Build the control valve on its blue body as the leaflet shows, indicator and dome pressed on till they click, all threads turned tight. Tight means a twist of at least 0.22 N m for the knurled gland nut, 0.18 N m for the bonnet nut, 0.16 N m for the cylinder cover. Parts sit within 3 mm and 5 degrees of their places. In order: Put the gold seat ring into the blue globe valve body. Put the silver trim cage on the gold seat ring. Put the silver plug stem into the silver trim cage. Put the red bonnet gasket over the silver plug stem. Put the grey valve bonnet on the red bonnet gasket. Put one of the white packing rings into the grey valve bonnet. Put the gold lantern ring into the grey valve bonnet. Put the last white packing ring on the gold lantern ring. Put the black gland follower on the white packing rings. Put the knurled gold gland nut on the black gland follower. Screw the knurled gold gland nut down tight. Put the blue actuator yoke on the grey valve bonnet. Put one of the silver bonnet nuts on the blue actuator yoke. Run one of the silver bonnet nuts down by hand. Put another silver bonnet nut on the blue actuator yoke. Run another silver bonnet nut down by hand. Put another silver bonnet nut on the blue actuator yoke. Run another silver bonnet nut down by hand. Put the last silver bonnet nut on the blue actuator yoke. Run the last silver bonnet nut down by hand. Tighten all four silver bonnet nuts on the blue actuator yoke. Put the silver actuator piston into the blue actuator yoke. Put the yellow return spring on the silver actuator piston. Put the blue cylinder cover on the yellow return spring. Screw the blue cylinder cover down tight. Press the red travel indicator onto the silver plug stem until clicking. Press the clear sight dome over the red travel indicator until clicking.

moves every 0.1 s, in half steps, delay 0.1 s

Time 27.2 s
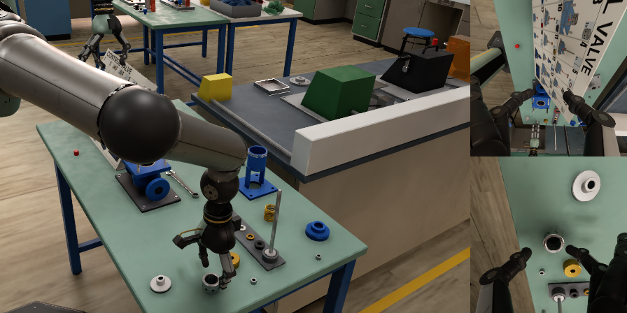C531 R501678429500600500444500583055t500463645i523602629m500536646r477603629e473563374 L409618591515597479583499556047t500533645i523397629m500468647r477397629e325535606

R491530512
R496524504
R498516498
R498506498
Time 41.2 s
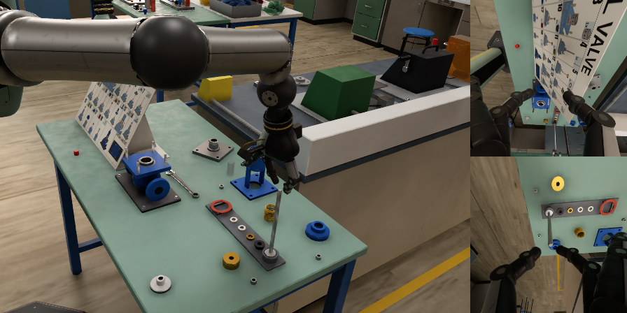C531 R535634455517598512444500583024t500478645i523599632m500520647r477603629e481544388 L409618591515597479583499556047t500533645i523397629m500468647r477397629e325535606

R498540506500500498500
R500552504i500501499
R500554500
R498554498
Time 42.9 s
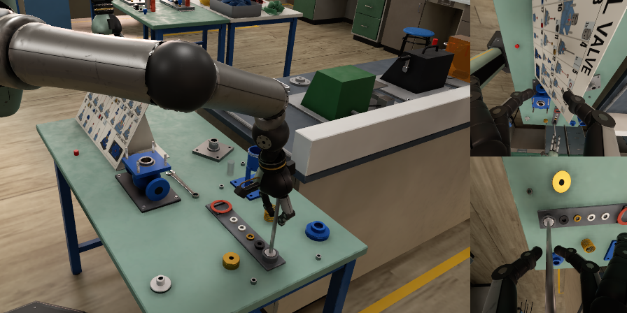C531 R535657457517598512444500583017t500481645i523602629m500516647r477603629e484553392 L409618591515597479583499556047t500533645i523397629m500468647r477397629e325535606

Rt500504500m500495500
Rt500504500m500494500
Rt500504500m500494499
Rt500502500m500499499
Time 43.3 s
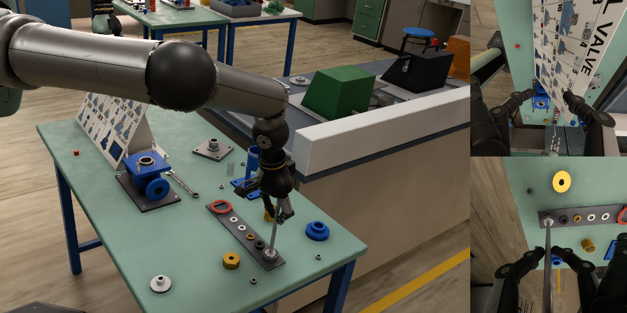C531 R535657457517598512444500583008t500485645i523602629m500511647r477603629e484553392 L409618591515597479583499556047t500533645i523397629m500468647r477397629e325535606

Rt500506498i500498501m500489495r500498502
Rt500513494i500494505m500479489r500494505
Rt500518491i500494505m500471484
Ri500494505m500473485r500494505
Rt500518491i500494505m500473485r500494505
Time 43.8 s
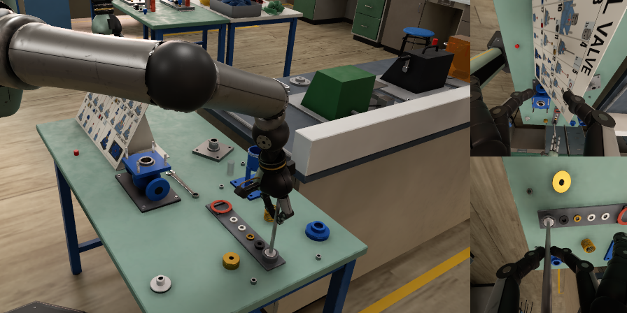C531 R535658457517598512444500583004t500487644i523598633m500509646r477599632e484553392 L409618591515597479583499556047t500533645i523397629m500468647r477397629e325535606

Ri500493505r500494505
Ri500493504r500493505
Ri500493504r500494504
R498494498i500493504
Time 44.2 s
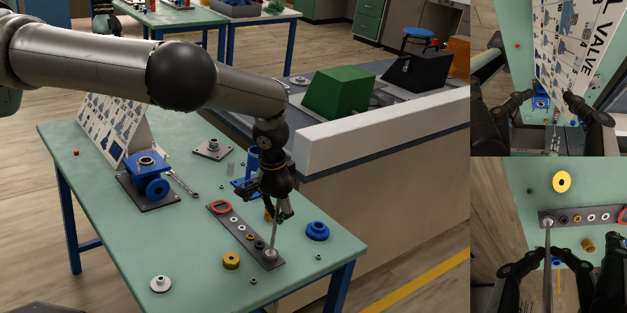C531 R535658457517598512444500583004t500487644i523590639m500509646r477593638e484553392 L409618591515597479583499556047t500533645i523397629m500468647r477397629e325535606

R498488498i500493504r500496502
R498476500i500493504r500496502
R496464500i500494503r500496503
R496462500i500495502r500495503
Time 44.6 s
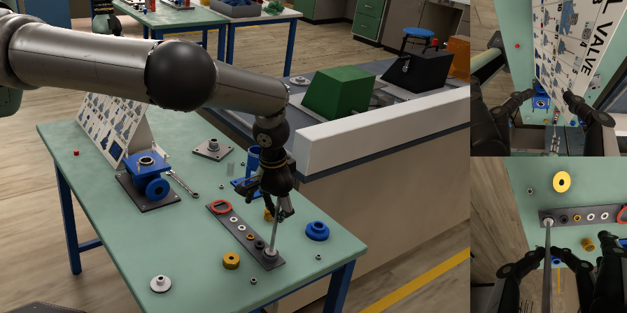C531 R535655456517598512444500583004t500487644i523583643m500509646r477586641e483553392 L409618591515597479583500556047t500533645i523397629m500468647r477397629e325535606

R498470500
R498482500r500501499
Rr500501499
R498496500r500500499
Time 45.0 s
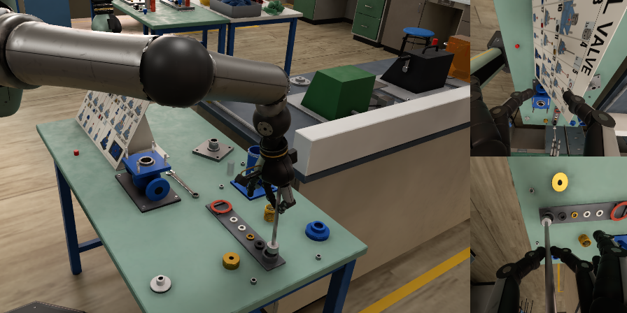C531 R535650456517598512444500583003t500487644i523578645m500509646r477582644e483551390 L409618591515597479583499556047t500533645i523397629m500468647r477397629e325535606

hold
Rr500497501
R490492506r500496502
R475484519
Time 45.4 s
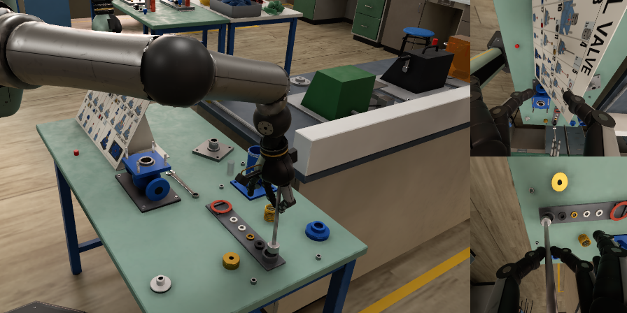C531 R535650457517598512444500583003t500487644i523577645m500509646r477582643e483551391 L409618591515597479583500556047t500533645i523397629m500468647r477397629e325535606

R463476530
R458472536
R448468542
R435462551502500502500
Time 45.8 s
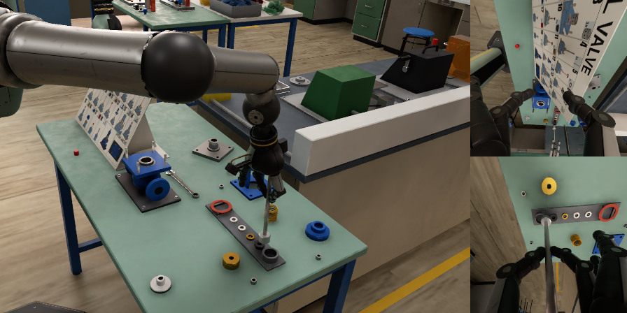C531 R528646462517598512444500583003t500487644i523577645m500509646r477578645e483549391 L409618591515597479583499556047t500533645i523397629m500468647r477397629e325535606

R427458557e507476524
R421458556e508472534
R419458558e510474539
R419458558502498502500e510478545
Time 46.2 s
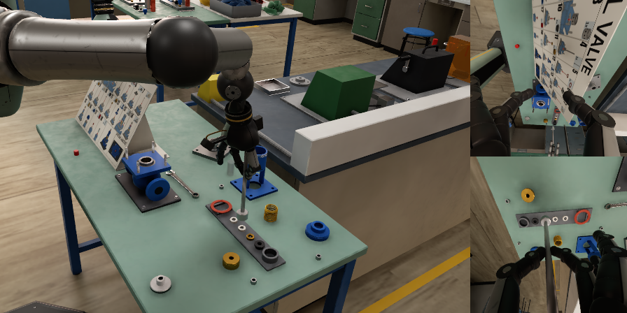C531 R513637474517598513444499583003t500488644i523577645m500509646r477578645e484545396 L409618591515597479583500556047t500533645i523397629m500468647r477397629e325535606

R419460558e510474549
R419464558e509472555
R417466556502500502500e507472562
R415468558e505470566
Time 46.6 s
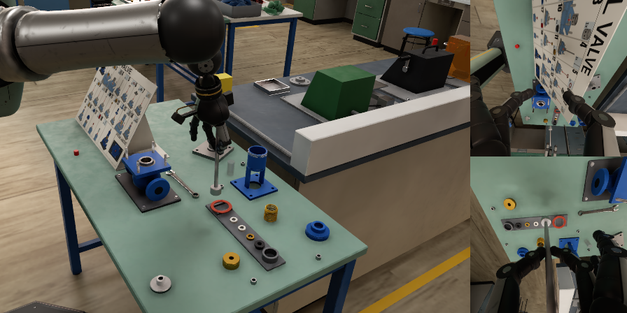C531 R495629487516598514443498582003t500488644i523577645m500509646r477578645e486539406 L409618591515597479583499556047t500533645i523397629m500468647r477397629e325535606

R415470560e498454578
R415474558e494454584
R415480560502500502500e492466584
R417486560e490478588
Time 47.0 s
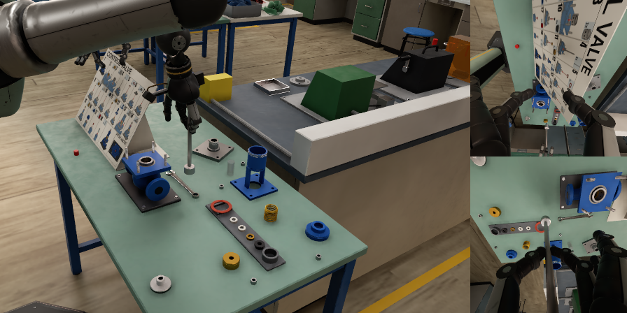C531 R479624498515598514444497583003t500488644i523577645m500509646r477578645e486530423 L409618591515597479583500556047t500533645i523397629m500468647r477397629e325535606

R419492560e486484593
R419500562e479486599
R419508566502498500500e465476604
R425518564e461484600
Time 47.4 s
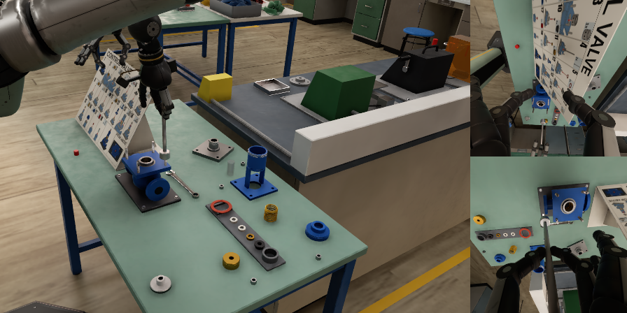C531 R458622514515598514444496583003t500488644i523578645m500509646r477578645e482526444 L409619591515597479583500556047t500533645i523397629m500468647r477397629e325535606

R439526551e470506585
R463532530e483522557
R485530511
R496522500
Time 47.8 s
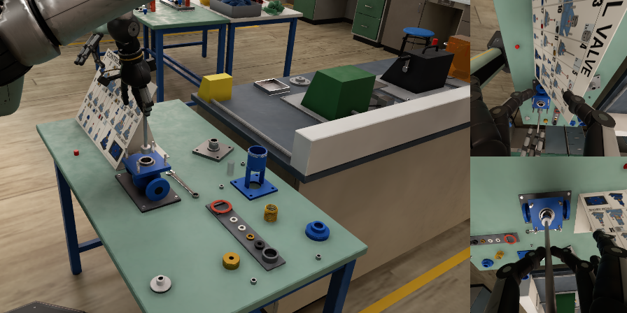C531 R445628525515598514443497582003t500488644i523578645m500509646r477578645e475525462 L409619592515597479583499556047t500533645i523397629m500468647r477397629e325535606

R500512496
R498504496
hold
hold
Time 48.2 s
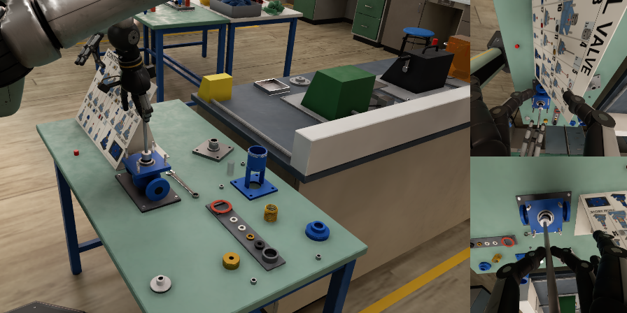C531 R444632525514598515443496582003t500488644i523578645m500509646r477578645e475528463 L409618591515597479583499556047t500533645i523397629m500468647r477397629e325535606

hold
hold
hold
hold
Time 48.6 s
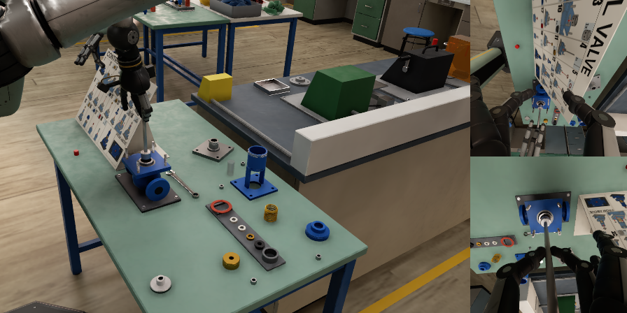C531 R444632526514598515443496582003t500488644i523578645m500509646r477578645e475528463 L409619592515597479583499556047t500533645i523397629m500468647r477397629e325535606

hold
hold
hold
R500498496
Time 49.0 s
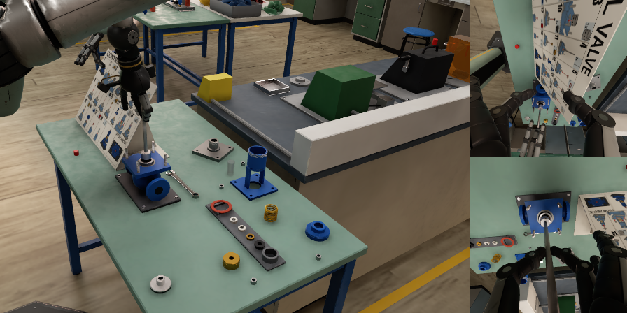C531 R444632526514598515443496582003t500488644i523578645m500509646r477578645e475528463 L409619591515597479583499556047t500533645i523397629m500468647r477397629e325535606

R500498494
hold
hold
hold
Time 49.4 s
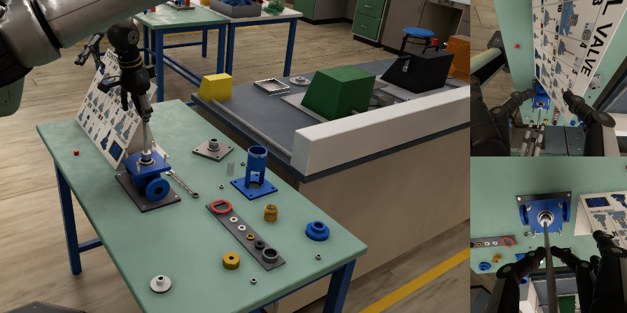C531 R444632525514598515443496582003t500488644i523578645m500509646r477578645e476528463 L409619591515597479583499556047t500533645i523397629m500468647r477397629e325535606

R500500498
R500504498
R498506498
R498508498
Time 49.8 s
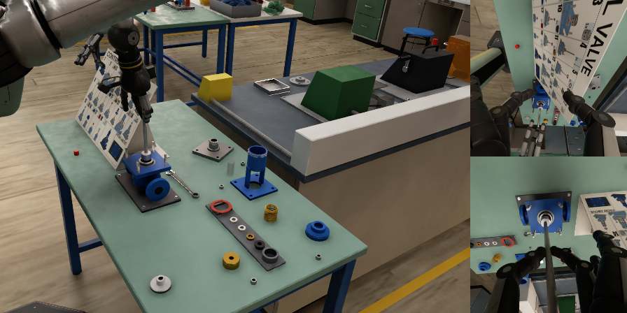C531 R445633525514598515443496582003t500488644i523578645m500509646r477578645e476528463 L409619591515597479583499556047t500533645i523397629m500468647r477397629e325535606

R498508498
R500508498
R500506496
hold
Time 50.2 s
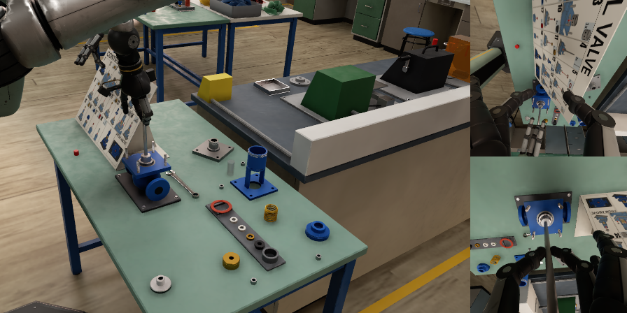C531 R444635526514598515443496582003t500488644i523578645m500509646r477578645e476530464 L409619591515597479583499556047t500533645i523397629m500468647r477397629e325535606

hold
hold
R496506494502500498500
R494516492504500496500
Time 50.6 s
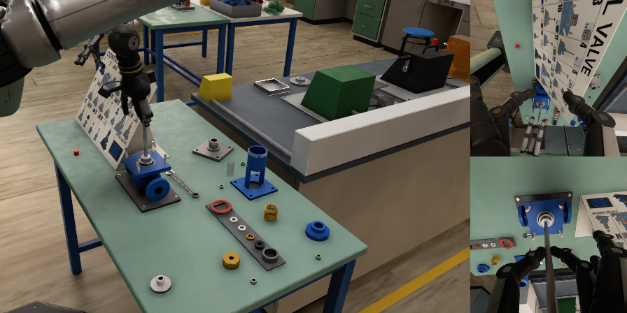C531 R444636526515598515443496582003t500488644i523578645m500509646r477578645e476530464 L409619591515597479583499556047t500533645i523397629m500468647r477397629e325535606

R494520490504500496500
R496518492504500498500
R498514494
R500510496
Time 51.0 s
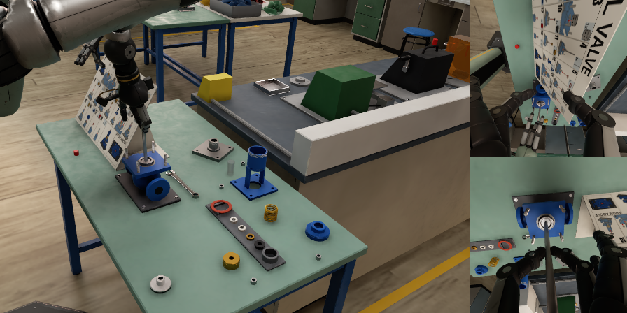C531 R444640524516597518443494582003t500488644i523578645m500509646r477578645e477533465 L409619591515597479583499556047t500533645i523397629m500468647r477397629e325535606

hold
R498500498
hold
hold
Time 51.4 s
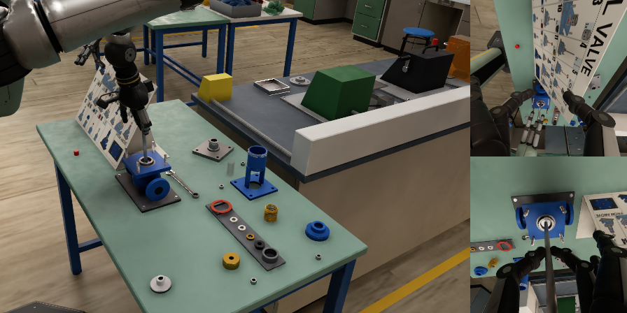C531 R444642525516597518443494582003t500488644i523578645m500509646r477578645e477534466 L409619591515597479583499556047t500533645i523397629m500468647r477397629e325535606

R500500496t500513494m500479489
Rt500504498m500493497
Rt500499500m500501500
hold
Rt500499500
Rt500499500m500500499
Rt500497500m500502500
Rt500492500i500508496m500509499r500508496
Rt500488500i500514492m500513500r500514492
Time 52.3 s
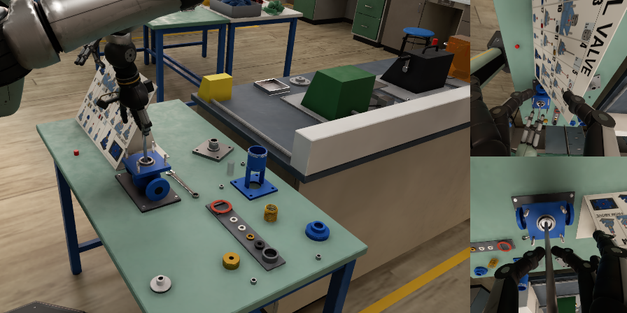C531 R444642524516597518443494582010t500485644i523578645m500512646r477578645e477535466 L409619591515597479583499556047t500533645i523397629m500468647r477397629e325535606

Rt500487501i500514492m500513500r500514492
Rt500491501i500513491r500513491
Rt500496500i500510493r500512492
Rt500499500i500508495r500510492
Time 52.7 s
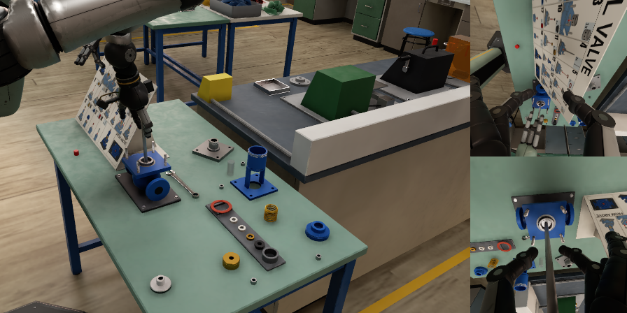C531 R444642524516597518443494582035t500473645i523593636m500525646r477594636e477535466 L409619591515597479583499556047t500533645i523397629m500468647r477397629e325535606

Ri500505497
Ri500505496
hold
Ri500504496
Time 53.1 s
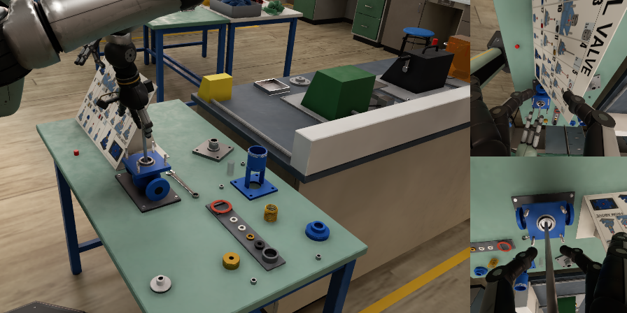C531 R444642524516597518443494582036t500472645i523599632m500526646r477602629e477535466 L409619591515597479583499556047t500533645i523397629m500468647r477397629e325535606

R498492498t500498500i500504496m500502500
R498466498t500494500m500505500r500501500e494474494
R500438496t500491500m500509500e491454484
R498424496t500489500m500511500
R498424496t500488500m500512500
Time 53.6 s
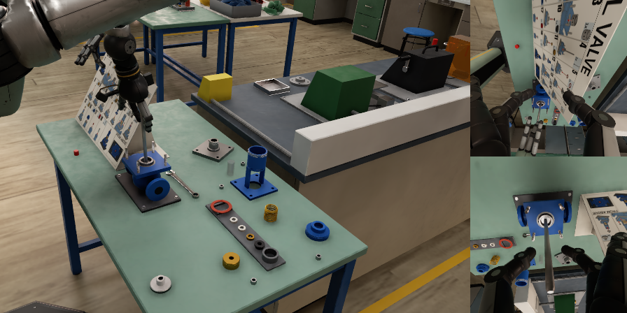C531 R444637525516597518443494582041t500470645i523599632m500529647r477603629e476529464 L409619592515597479583500556047t500533645i523397629m500468647r477397629e325535606

R500424496500498500500t500489500m500510500
R508428492502492498500
R537440480504466494500
R566456463506440490500e532490381
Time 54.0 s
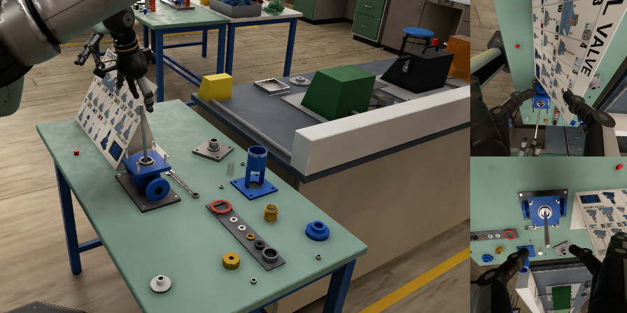C531 R444619524517597519441494580067t500457645i523599632m500542647r477603629e475520456 L409619592515597479583499556047t500533645i523397629m500468647r477397629e325535606

R580480454510428490500e539516358
R582502452510428492500e537542358
R576524456510428492500e530562369
R570544463512426495500e522574383
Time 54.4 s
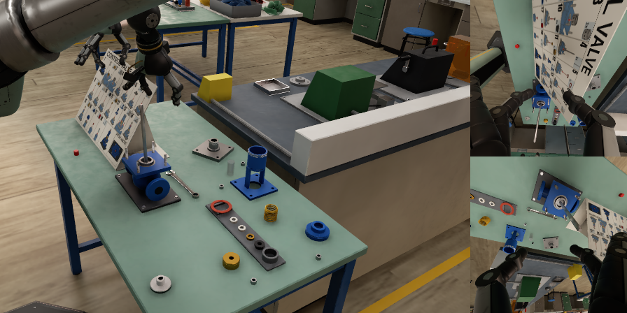C531 R458613517511594531412494548070t500455645i523599632m500543647r477603629e482522427 L409618591515597479583499556047t500533645i523397629m500468647r477397629e325535606

R568558467514426497500e513576398
R562566469514426499500e505564432
R557574471514426499500
R553584475514432501500
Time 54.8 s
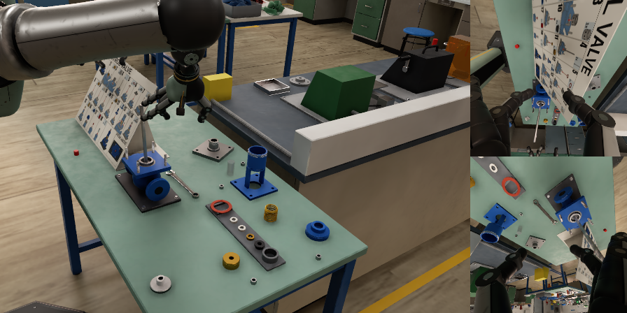C531 R476625509489590543401495486070t500455645i523599632m500543647r477603629e486538406 L409618591515597479583499556047t500533645i523397629m500468647r477397629e325535606

R551590476512444503500
R549592480508462500500
R545594482504480498500e513552529
R541594486e511556529
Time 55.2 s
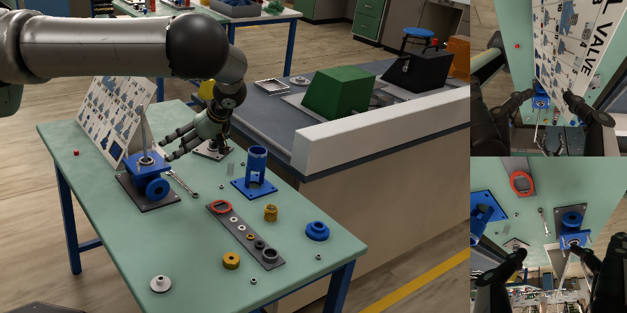C531 R487645505470586542415496447070t500455645i523599632m500543647r477603629e488548408 L409618591515597479583499556047t500533645i523397629m500468647r477397629e325535606

R541594486500500500500
R541592488
R540588492
R534572498500500498500
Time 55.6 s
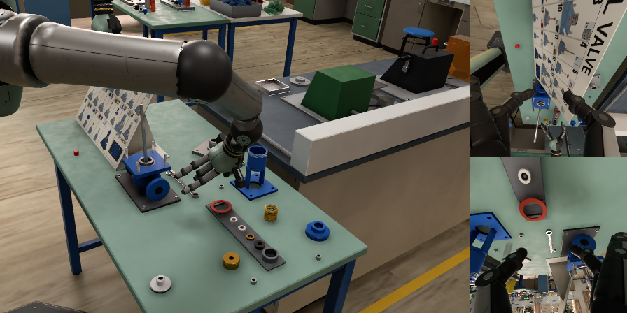C531 R497666502468585541417496444070t500455645i523599632m500543647r477603629e490560414 L409618591515597479583499556047t500533645i523397629m500468647r477397629e325535606

R526554499
R518534499
R510518498
hold
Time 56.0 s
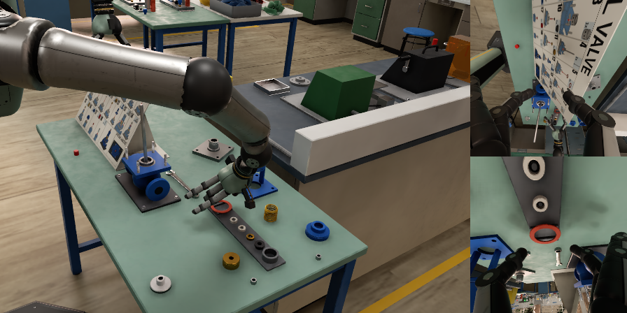C531 R503679502468585541417496444070t500455645i523599632m500543647r477603629e490568421 L409619591515597479583499556047t500533645i523397629m500468647r477397629e325535606

R500500498
hold
hold
hold
R496516504
